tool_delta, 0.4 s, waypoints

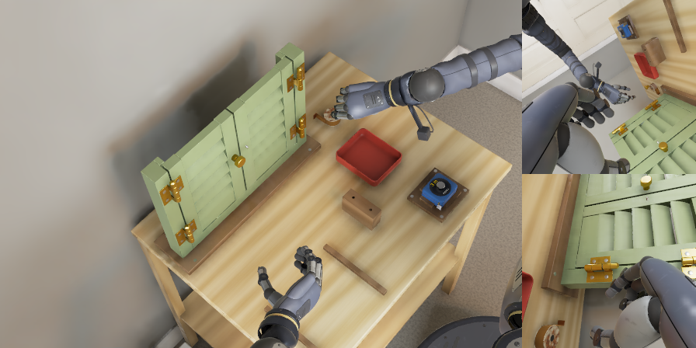R 106 1331 1016, -37 76 54, -90 -15 -40, 25, tips 15 19 124, 15 75 125, 6 43 74, -10 40 66, -21 39 59. L -45 1171 544, -39 29 88, -92 -22 -34, 55, tips 15 -11 124, 21 -82 125, 4 -82 125, -13 -83 121, -28 -84 109. Base. Camera 1481, -6 84 54, 100 7 0

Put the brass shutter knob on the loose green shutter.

R468419525523526545500t500500500i500500500m500500500r500500499l500500500 L500500500500500500501t500501500i500500500m501500500r500500500l500500500 B500500500
